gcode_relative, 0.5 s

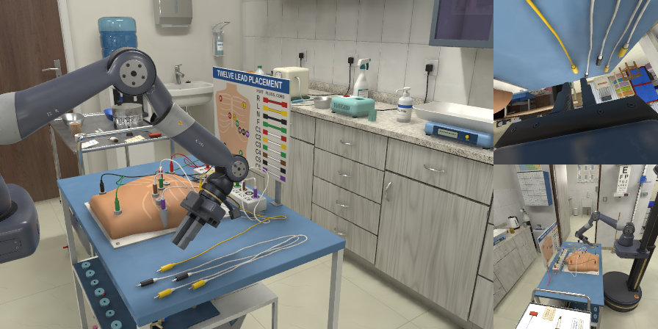R 460 -142 60, -73 -10 -68, 14 -99 0, 21. Base. Camera 110 -986 563, 51 80 -32, 84 -54 -1

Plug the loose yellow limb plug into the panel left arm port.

G91 G1 X-0.3 Y1.5 Z-1.1 A0.3 B0.4 C-0.1 S20.6
